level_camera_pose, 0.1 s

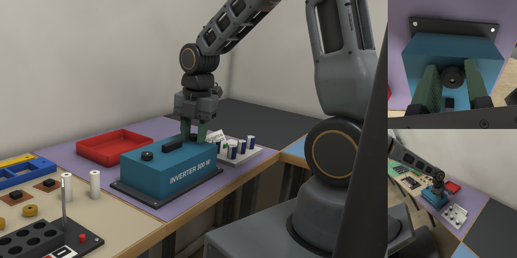R 20 286 813, 0 100 1, 93 0 -37, 31. Base. Camera 378, 2 32 95, 100 -7 0
R505572453500600501593500463031 B500500500

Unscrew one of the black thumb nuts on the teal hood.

R505571453500600501561500421031
